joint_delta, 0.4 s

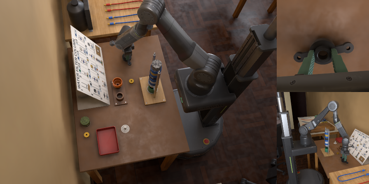R joints 35 57 90 0 33 145, 424 -332 42, 0 0 -100, 1 -100 0, 35. Torso joints 458. Base. Camera 579 608 1499, -11 -42 -90, -98 19 3

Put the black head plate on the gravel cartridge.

R490461516500524365490 B500500500
